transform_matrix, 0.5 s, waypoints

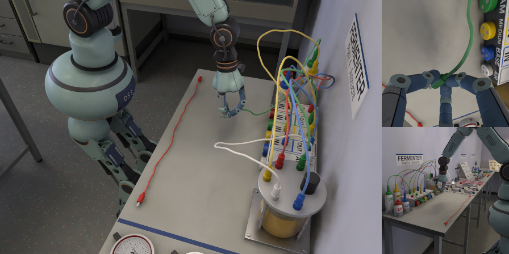R 489 -96 121, 16 -14 -98, 69 -69 22, 7, tips 0 -18 145, 5 6 142, -7 5 143. Base. Camera 602 -827 756, -23 69 -69, 95 31 -1
matrix: 0.705 0.690 0.165 0.489 0.709 -0.691 -0.141 -0.096 0.017 0.216 -0.976 0.121; gripper: 0.007; thumb: 0.000 -0.018 0.145; index: 0.005 0.006 0.142; middle: -0.007 0.005 0.143
base: 0.000 0.000 0.000

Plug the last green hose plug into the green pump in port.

matrix: 0.687 0.527 0.500 0.524 0.642 -0.763 -0.079 -0.077 0.340 0.375 -0.863 0.149; gripper: 0.002; thumb: 0.000 0.002 0.134; index: -0.011 -0.006 0.129; middle: 0.012 -0.007 0.129
